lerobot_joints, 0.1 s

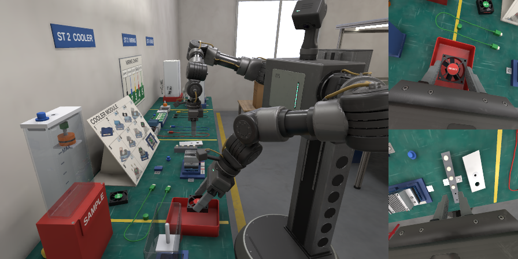R joints 111 26 -114 115 -69 11 12, 475 -189 109, 0 -1 -100, -26 -97 1, 24. L joints 100 52 -114 119 -48 -27 -48, 568 284 80, 55 -17 -82, -30 -96 0, 59. Torso joints 652. Base. Camera 701 826 506, -21 -91 -35, -97 22 -1
{"right_j1.pos": 110.8, "right_j2.pos": 26.0, "right_j3.pos": -114.1, "right_j4.pos": 115.4, "right_j5.pos": -69.3, "right_j6.pos": 10.5, "right_j7.pos": 12.5, "right_grip.pos": 22, "left_j1.pos": 100.1, "left_j2.pos": 51.8, "left_j3.pos": -113.7, "left_j4.pos": 118.9, "left_j5.pos": -47.9, "left_j6.pos": -27.3, "left_j7.pos": -48.4, "left_grip.pos": 53, "t1.pos": 651.9, "forward.pos": 0.0, "left.pos": 0.0, "turn_left.pos": 0.0}

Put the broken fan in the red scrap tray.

{"right_j1.pos": 110.8, "right_j2.pos": 26.0, "right_j3.pos": -114.1, "right_j4.pos": 115.3, "right_j5.pos": -69.3, "right_j6.pos": 10.6, "right_j7.pos": 12.5, "right_grip.pos": 22, "left_j1.pos": 99.3, "left_j2.pos": 51.9, "left_j3.pos": -113.8, "left_j4.pos": 118.5, "left_j5.pos": -47.1, "left_j6.pos": -27.5, "left_j7.pos": -49.4, "left_grip.pos": 45, "t1.pos": 651.8, "forward.pos": 0.0, "left.pos": 0.0, "turn_left.pos": 0.0}
